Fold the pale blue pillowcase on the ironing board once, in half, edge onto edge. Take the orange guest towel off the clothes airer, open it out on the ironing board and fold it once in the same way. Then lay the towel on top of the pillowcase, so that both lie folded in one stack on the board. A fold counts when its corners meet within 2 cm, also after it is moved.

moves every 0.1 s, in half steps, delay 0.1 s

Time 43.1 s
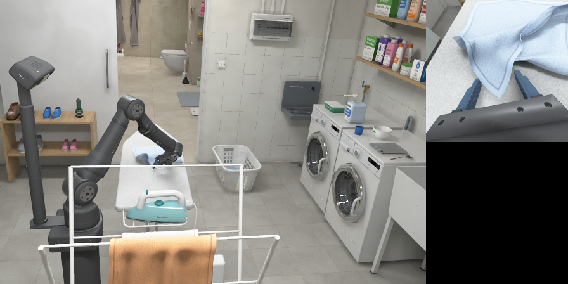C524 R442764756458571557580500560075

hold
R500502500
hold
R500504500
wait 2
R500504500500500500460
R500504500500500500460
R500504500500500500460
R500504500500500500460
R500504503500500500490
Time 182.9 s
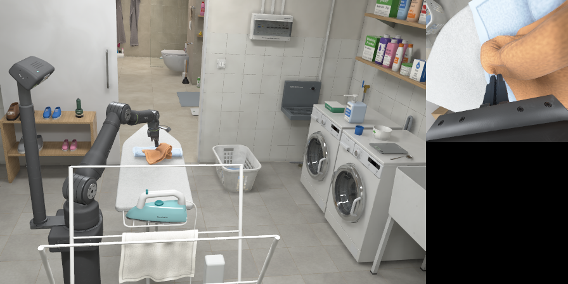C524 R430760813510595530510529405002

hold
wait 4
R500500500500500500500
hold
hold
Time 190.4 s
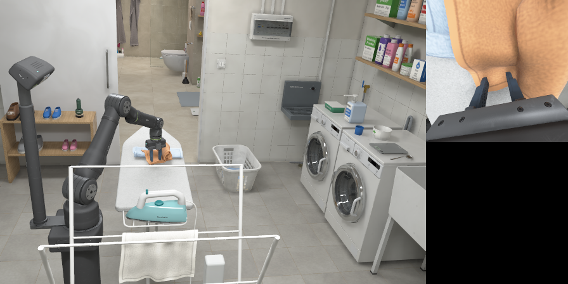C524 R434764770501600500585499552040

hold
hold
hold
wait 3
R502502484500502500500
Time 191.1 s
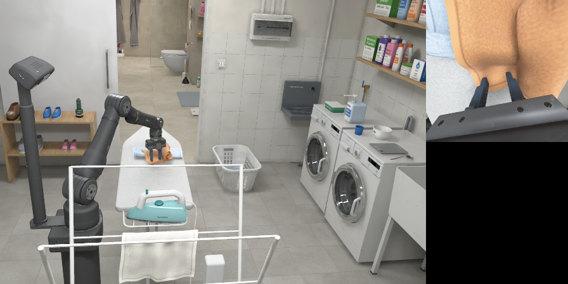C524 R434763770500600500585499552040

R506502463500504500500
R509502446500506500500
R511502445499506501500
R512502444499506501500
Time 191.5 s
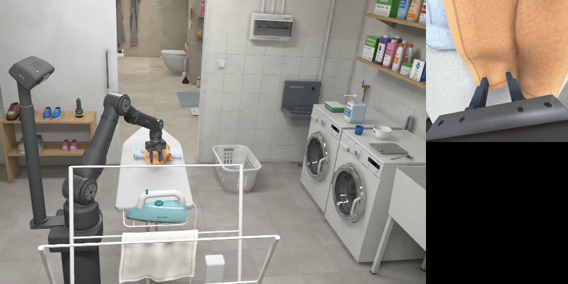C524 R435763762500600500587500549040

R512502444500506500500
R509502444500506500500
R509502444497506500500
R509502446497504500500
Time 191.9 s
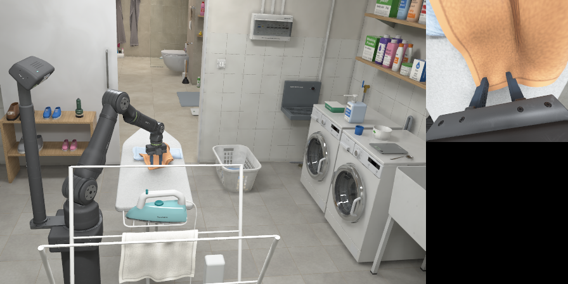C524 R437763750500600500589500545040

R511502448500504500500
R508502462500504500500
hold
R501502496
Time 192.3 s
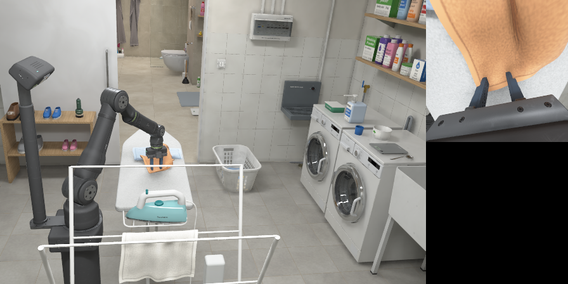C524 R439764743500600501590500543040

hold
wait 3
R500502497
R503502480
R509502458500504500500
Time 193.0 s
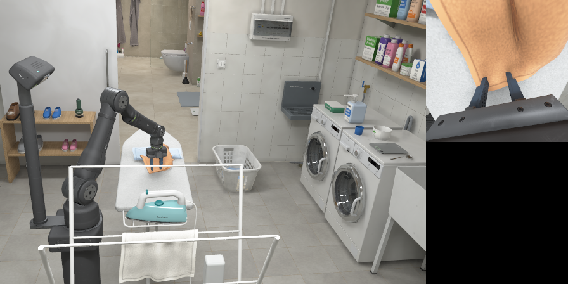C524 R439764741500600500590500543040

R513502442
R515504438497504500500
R516502437497504500500
R515502438497504500500
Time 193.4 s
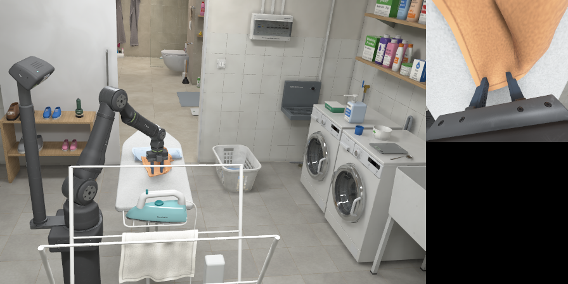C524 R442764730500600500592500540040

R515502438500504500500
R515504438500506500500
R513502437
R515502438497504500500
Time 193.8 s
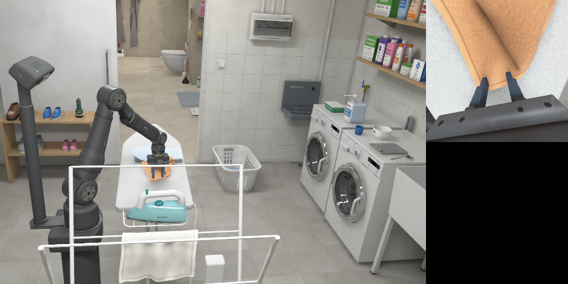C524 R444764717500600501593500537040

R511502436497506500500
R506504438497506500500
R494502439499508499500
R479502445499508499500
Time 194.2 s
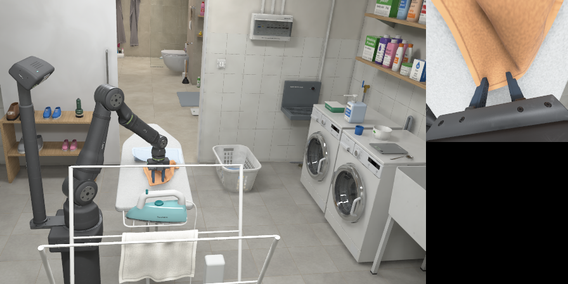C524 R445764705500600500594500533040

R462502450497510500500
R451502461499510501500
R444502468499510501500
R441502474499510501500
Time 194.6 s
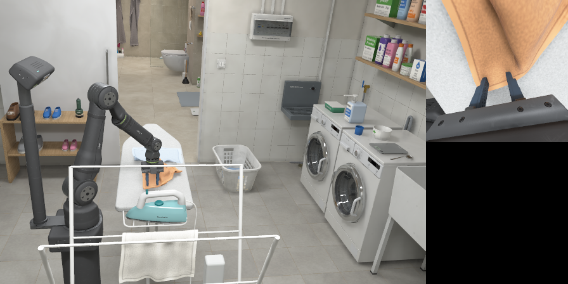C524 R437764696500600500596500527040

R438504477499510501500
R439502478500510500500
R441502477500510500500
R441502477499510501500
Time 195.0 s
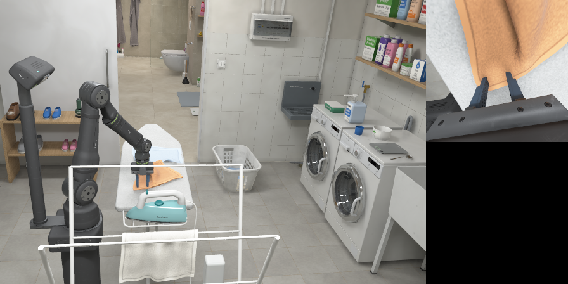C524 R425764692501600500598499519040

R438502477499510501500
R442502478499510501500
R461502485
hold
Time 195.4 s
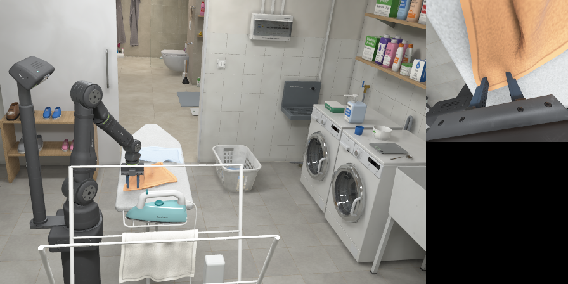C524 R415764688501600500599500513040

hold
hold
hold
R500474500
R501446501
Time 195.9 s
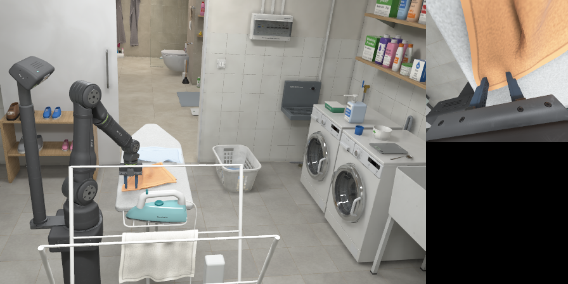C524 R414762687500600499599500513040

R515418507500502500500
R531406515500504500500
R551404520500508500500
R566406528500510500500
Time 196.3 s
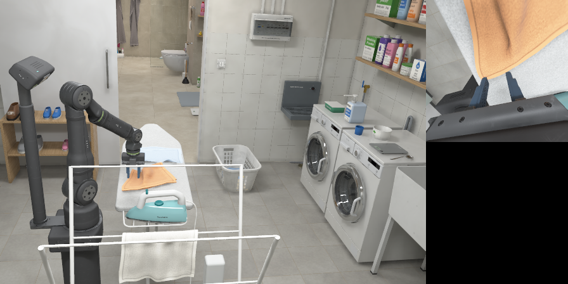C524 R420744690500600500599500510040

R575408531500510500500
R575408531500510500500
R572412528500508500500
R569416528500508500500
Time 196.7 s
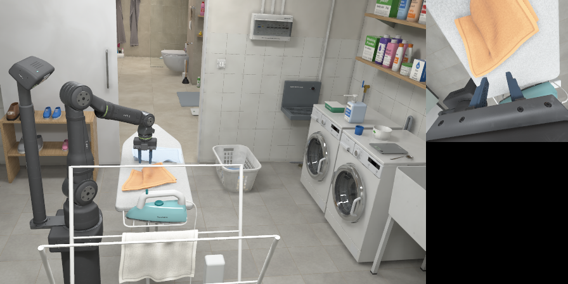C524 R435725696500600500600500504040

R559430523500508500500
R546444519500506500500
R525470509500504500500
R511488503
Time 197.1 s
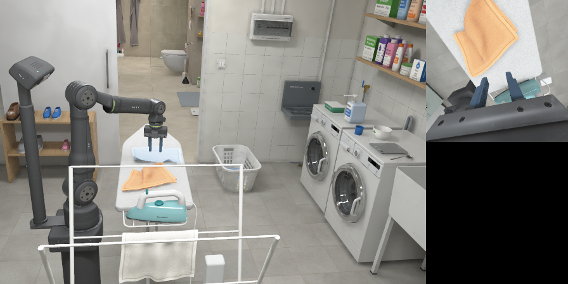C524 R444714699499600500600501499040

hold
hold
R501520518500514500530
R502540537500530500500
R505560557500544500500
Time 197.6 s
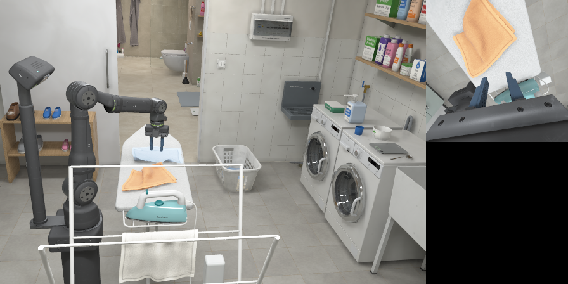C524 R445716701499600500600501493043

R505568565500554500500
R506578575500560500500
R508584579501566499500
R508586579501568499500
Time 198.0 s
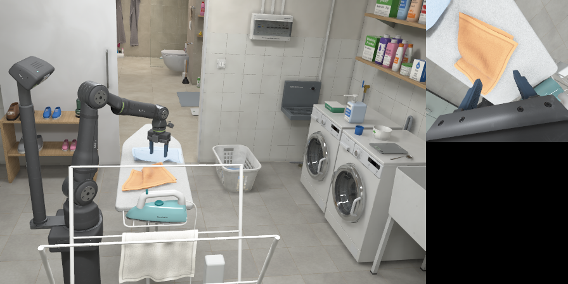C524 R446731715499600500589500455070

R506584578501566499500
R505586574500560500500
R505580562500550500500
R504572538501534499500
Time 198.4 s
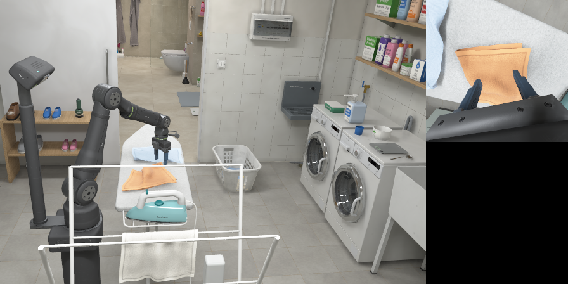C524 R447748731500600499561500421070

R501556516
R500548503501504499500
R500542500
R500526500
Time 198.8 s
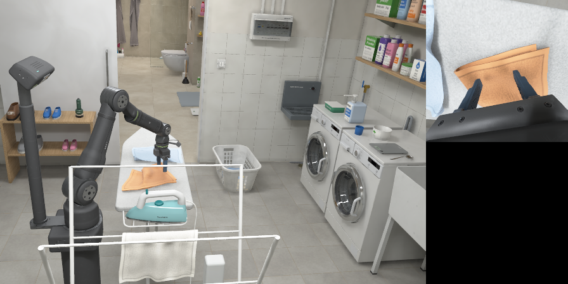C524 R447760734501600500552499415070

hold
R500500500
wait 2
R500502500
hold
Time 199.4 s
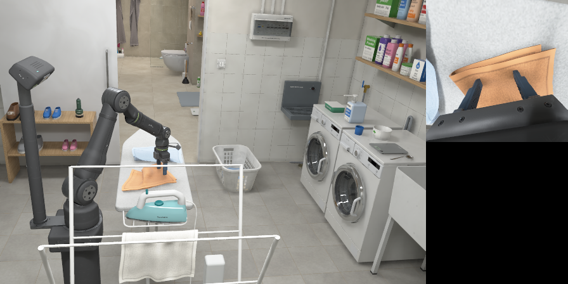C524 R447762734501600500552500415070

R500504500
R500504500
R500506500
R500506500
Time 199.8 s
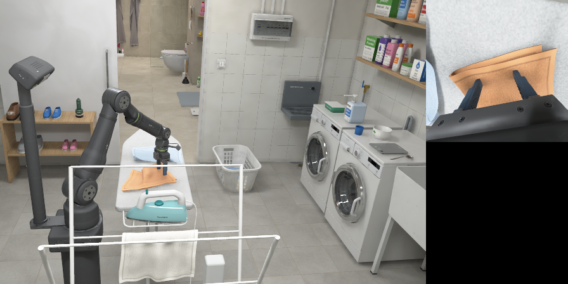C524 R447763734501600500552500415070

R500506500
R500506500
R500506500
R500500500
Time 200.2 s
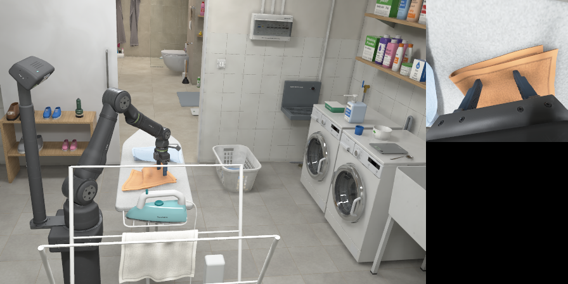C524 R447764734501600500552500415070

hold
hold
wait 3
R504502499500502500500
R521502490500512503500
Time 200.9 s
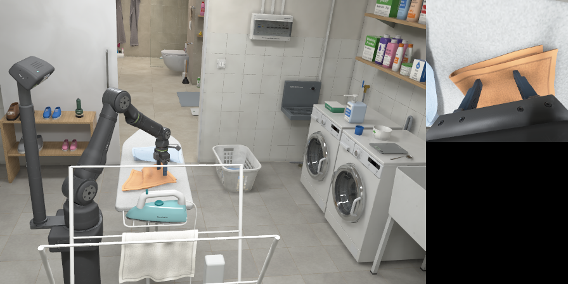C524 R447763734501600500552500415070

R541502479500522503500
R551502472500526500500
R553502471500528500500
R553504468500528500500
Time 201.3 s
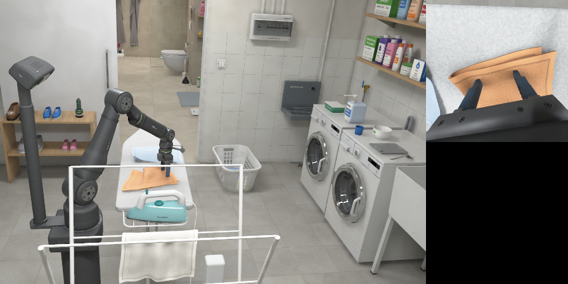C524 R455763730500600500540500408070

R551504467500528500500
R550502465499528499500
R549502464499526499500
R549504461499526499500
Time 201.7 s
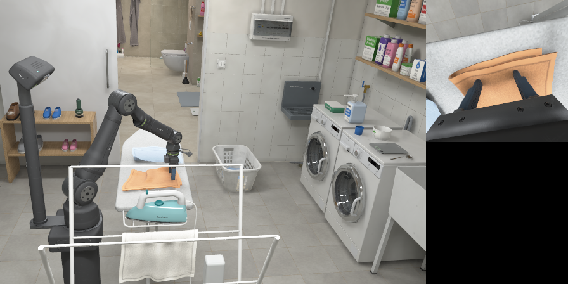C524 R465764724499600500521500402070

R543504464500524500500
R527502476
hold
hold
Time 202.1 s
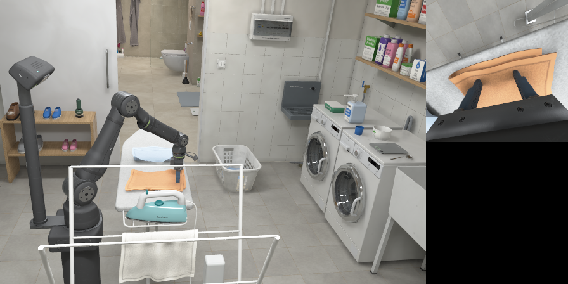C524 R471764718499600501508501400070

R503504497499502499500
hold
hold
hold
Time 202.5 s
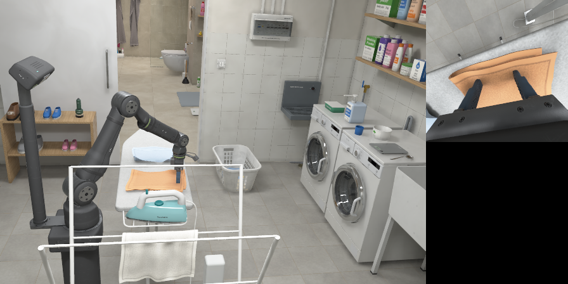C524 R472764718499600500507500400070

R500472500
R497444503500496500500
R481424521501482499500
R463422542500468500500
R444426566500452500500
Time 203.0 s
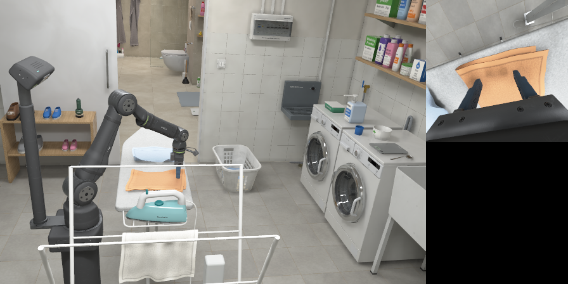C524 R469752721499600501516501401070

R434440576500442500500
R425444584500436500500
R427446583500436500500
R428448584500438500500
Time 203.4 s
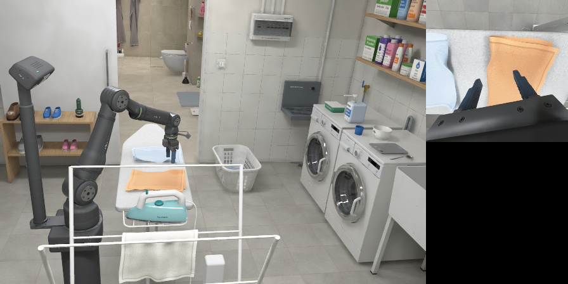C524 R456739736500600500554500416070

R427448583501438499500
R431452578500442500500
R434452573500444500500
R448462562500454500500
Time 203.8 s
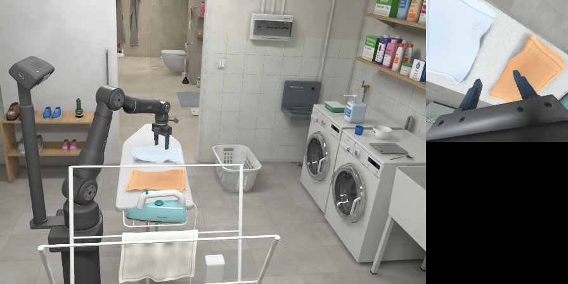C524 R441729753500600500584500446070

R458470546501464501500
R478484527501480501500
hold
hold
